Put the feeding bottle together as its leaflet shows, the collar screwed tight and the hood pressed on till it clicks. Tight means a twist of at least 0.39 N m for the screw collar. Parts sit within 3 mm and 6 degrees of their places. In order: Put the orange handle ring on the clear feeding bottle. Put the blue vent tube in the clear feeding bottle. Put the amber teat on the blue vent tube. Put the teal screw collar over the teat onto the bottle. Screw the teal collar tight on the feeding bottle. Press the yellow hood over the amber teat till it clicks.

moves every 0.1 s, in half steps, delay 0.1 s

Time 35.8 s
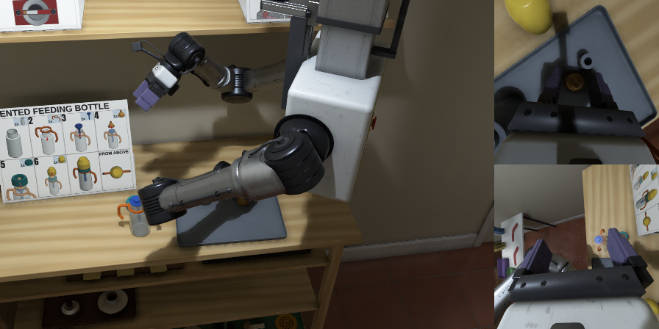C541 R438706540434562457477537590094e502733608 L512809563533582547582500443047e458735479

L503518505e509508506
Le504502502
hold
hold
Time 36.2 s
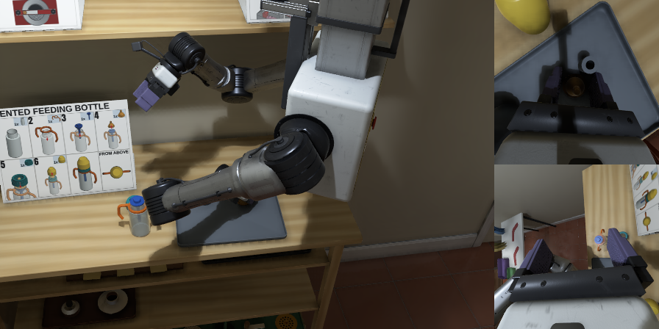C541 R438706540434562457477537590094e502733608 L513812564533582547582500443047e460737480

L500500500500498500460
L500500500500498500460
L500500500500500500460
hold
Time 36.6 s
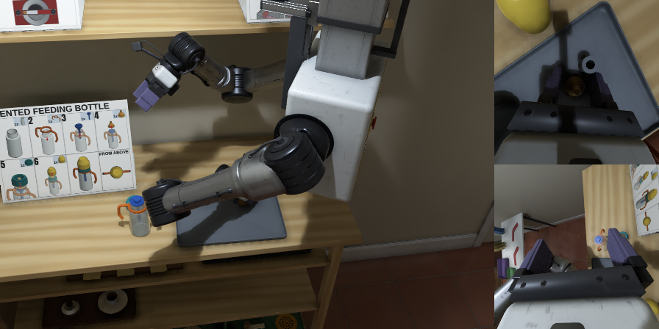C541 R438706540434562457477537590094e502733608 L513812564532582547583500444047e461738480

hold
L500500500500500500460
hold
hold
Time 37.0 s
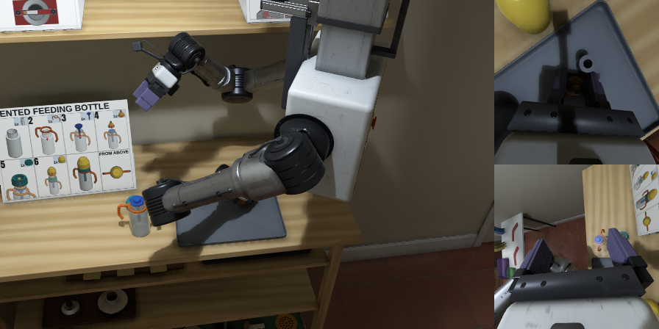C541 R438706540434562457477537590094e502733608 L513812564532582547583500444031e460738480

L499494498
L496468498500498500500
L488440494498492501500e475476485
L470420484496482501500
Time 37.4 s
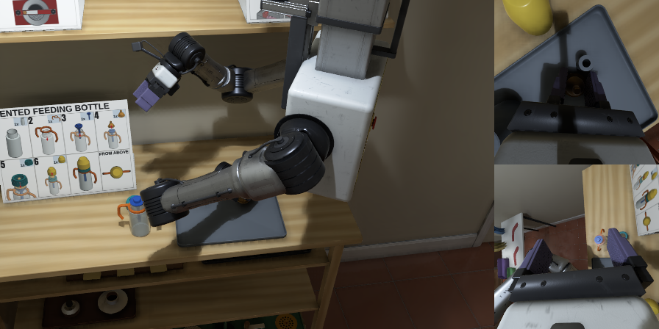C541 R438706540434562457477537590094e502733608 L512808564532582547583500445031e459737479

L450414474491474501500
L429424461490466502500
L414440453492458503500e470470426
L405456447492454503500
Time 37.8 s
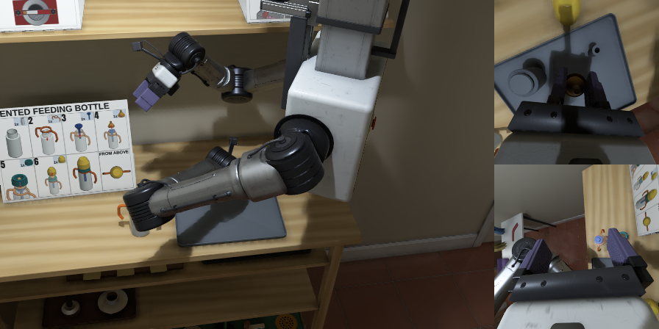C541 R438706540434562457477537590094e502733608 L500791557520585548593498464031e452730469

L399462446494452502500
L398466447497452502500
L398468444499452503500e493478420
L400468443501454504500
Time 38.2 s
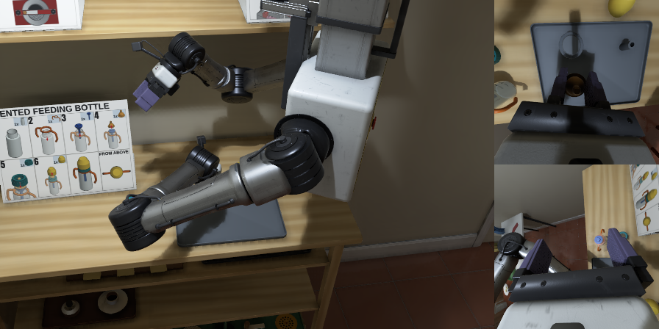C541 R438706540434562457477537590094e502733608 L479782546501587549600499499031e448725452

L398470444502454503500
L398474444505456504500
L398480444507458503500e509480428
L397486442509462503500e511480434
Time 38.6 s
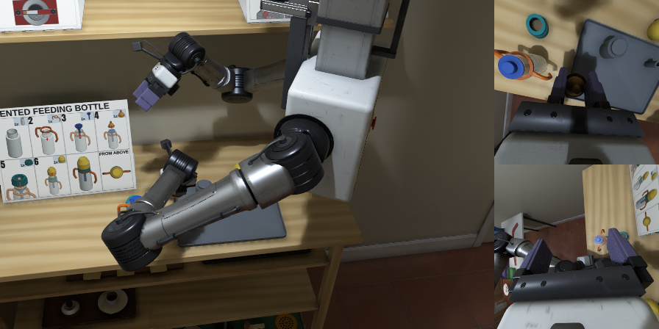C541 R438706540434562457477537590094e502733608 L457776534483586549595501532031e449721435

L399492446509466503500e512482440
L418498455507476503500
L440502466504484502500
L467504481503492501500
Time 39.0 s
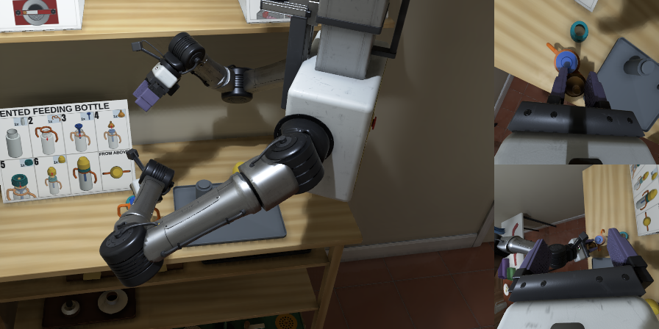C541 R438706539434562457477537590094e502733608 L437775523471583548586500551031e451717422

hold
hold
hold
hold
L489504520
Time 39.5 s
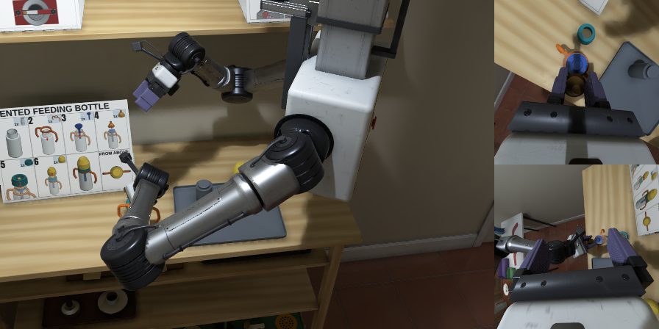C541 R438706540434562457477537590094e502733608 L435775522470582548584500554031e452716420

L478508539
L476514543
L481518533
L490520517
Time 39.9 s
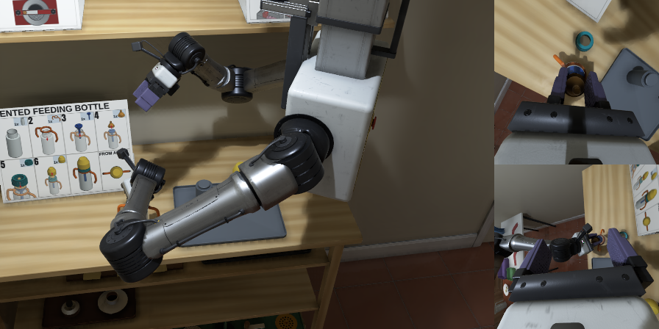C541 R438706540434562458477537590094e502733608 L431777528470582548585500553031e450718427

L496518505
hold
hold
hold
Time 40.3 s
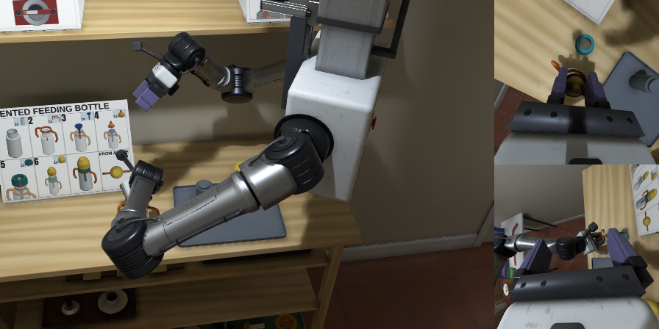C541 R438706540434562457477537590094e502733608 L430780530470582548585500553031e450720429

L500500500
R500500500500500500478 L500500500500500500539
hold
hold
hold
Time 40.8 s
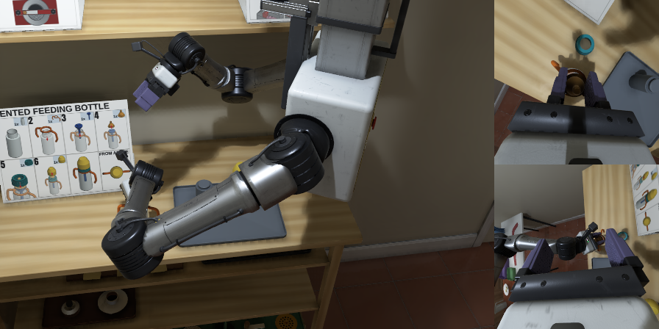C541 R438706540434562457477537590084e502733608 L430780530470582548585500553035e450720429

hold
hold
hold
hold
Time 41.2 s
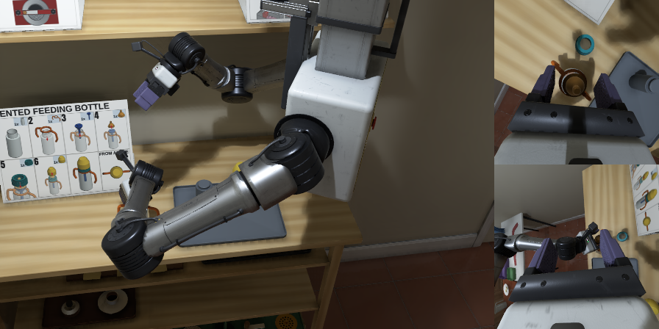C541 R438706540434562457477537590072e502733608 L430780530470582548585500553070e450720429

R498506501502500499500 L502496499
R495536503509494496500 L505468494e493480490
R490570510520488491500 L507442485503502501500e493466476
R485600513528484488500 L508448473516512501500e508472445
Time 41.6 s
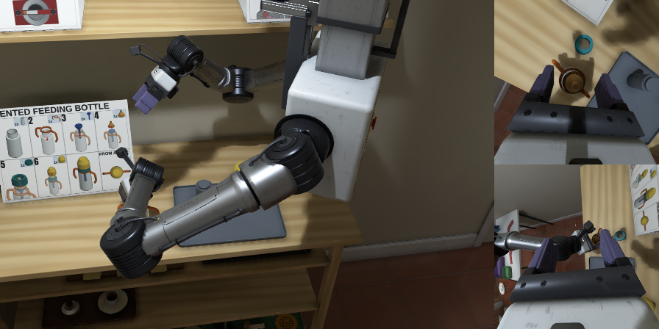C541 R437711540437566459475534591072e503734608 L431776529470582549585500553070e449718428

R483618514533480484500 L510476462532524504500e527484420
R485628513534478482500 L510518459545534508500e542506417
R484624516534478482500 L505548462552538512500e550528431
R487616516530478484500 L502564467555534516500e539532461
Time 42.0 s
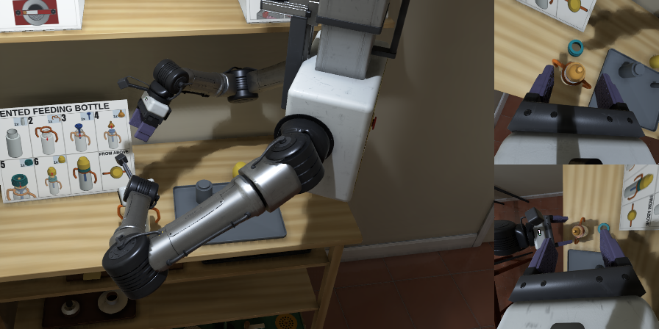C541 R433736543452581468464515592072e506735611 L432774522478566572593492535070e454715414

R487606514527478483500 L500566471553526517500e513518494
R487610514526476482500 L496572481551522518500
R486616515525474480500 L498580494547520519500
R487622516526472477500 L504580509536514514500
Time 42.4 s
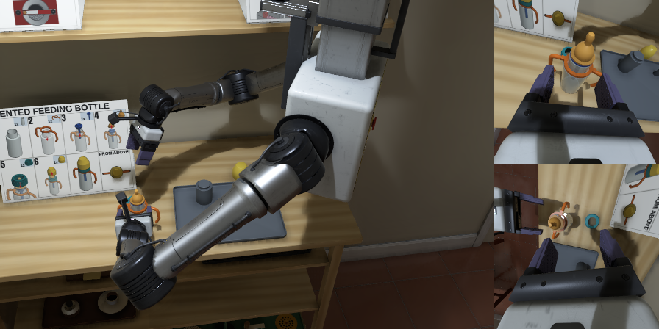C541 R430761546468592479449502586072e505736609 L432789517489531594599495513070e458721412

R487622516526472477500 L505570518526508509500
R483620517523472477500 L501544516515504504500
R480618516523472477500 L500518507
R479602515520474479500
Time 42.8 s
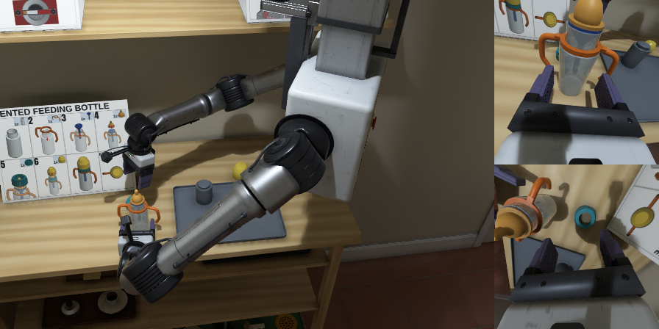C541 R427787550488599492432498573072e501736601 L433801520493514599600499507070e460734424

R479580515515480483500 L499500498
R485548513508488490500
R493518507
R498504501502500499500
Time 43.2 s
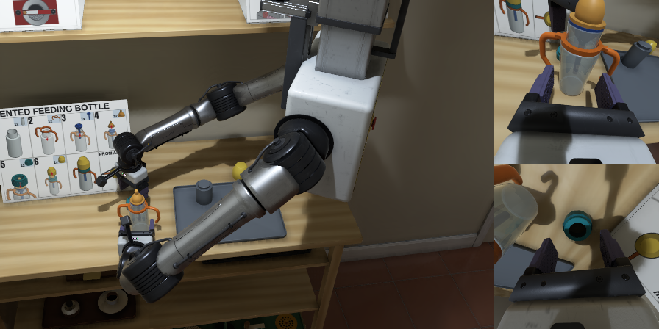C541 R423802553500600500423500564072e494735588 L432801519493514599600499507070e460734425

hold
hold
L500500500501500502500
hold
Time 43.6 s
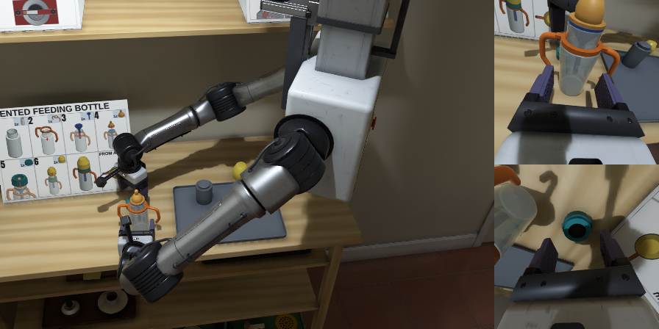C541 R423802553500600500423500564072e494735587 L432801519493514599600499507070e460734425

R500504500 L499502506
R500522500 L496502522
R498540501 L495504538
R498546501 L495506545
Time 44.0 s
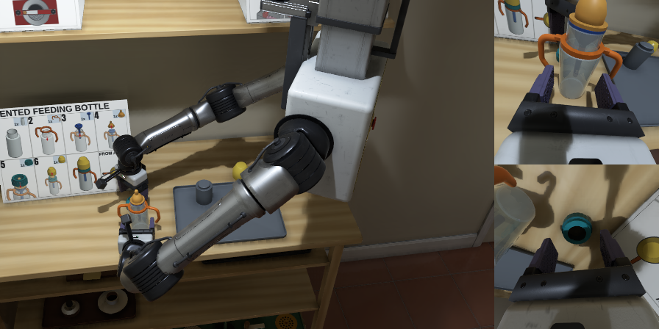C541 R423806553500600500423500564072e494735586 L432801523493514599600500507070e460735427

R498540501499498503500 L494506541
R499534498 L497502524
R500528500
R501514497 L502500499
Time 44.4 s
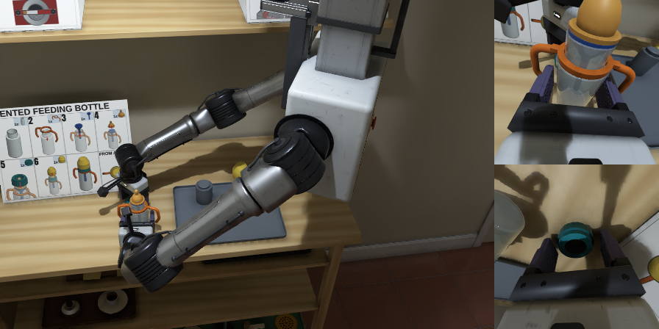C541 R423814553500600500423500564072e494737580 L431802529493514599600500507070e459737433

hold
hold
hold
R500500500500502500460 L500500500500500500460
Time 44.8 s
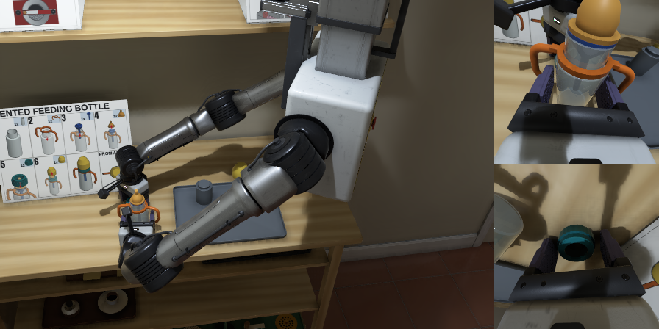C541 R423815553499600500423500564072e494737579 L431802529493514599600500507070e459737433

R500500500500502500460 L500500500500500500460
R500500500500500500460 L500500500500500500460
L500500500500500500460
L500500500500500500460
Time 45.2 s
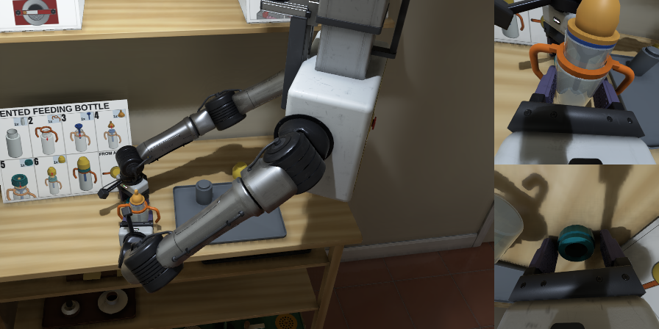C541 R423815553499600500423500564068e494737579 L431802529493514599600500507060e459737433

R500500500500500500460 L500500500500500500490
R500500500500500500460 L500500500500500500490
R500500500500500500490 L500500500500500500490
R500494500500500500490
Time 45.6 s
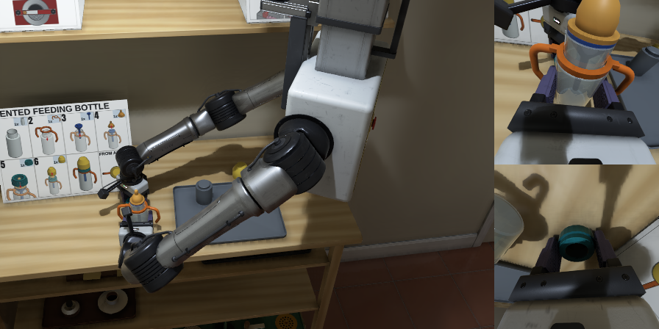C541 R423815553499600500423500564057e494737579 L431802529493514599600500507059e459737433

R500466500500498500490
R501434497500494500500e502492542
R503408493500488500500e499484552
R504394485499480498500e496476547
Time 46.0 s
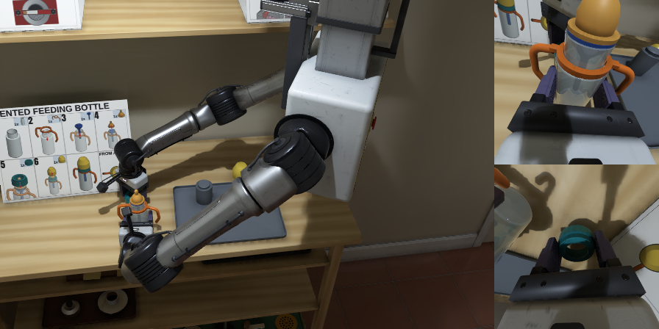C541 R423805552499600500421499562057e494736584 L431802529493514599600500507059e459737433

R507390475501464497500
R511396463501448497500
R515408455500438500500
R516420450500434500500
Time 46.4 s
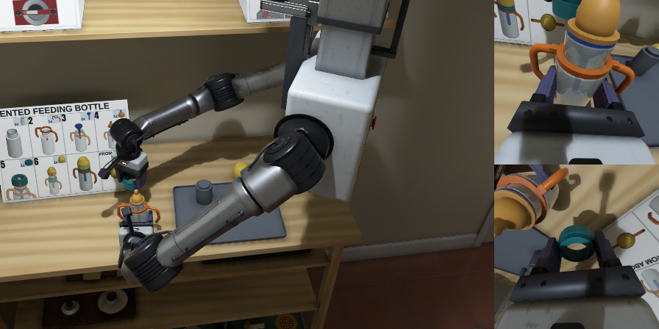C541 R425783546499600500406499535057e492730592 L431802529493514599600500507059e459737433

R520434438501434497500
R522448426501438497500
R523474428499456498500
R519496443500474500500
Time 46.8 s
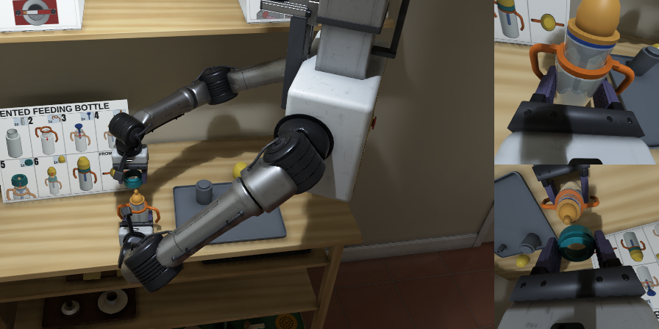C541 R429770533500600500401500490057e488723591 L431802529493514599600500507059e459737433

R512504468
hold
R498500501499500498500
hold
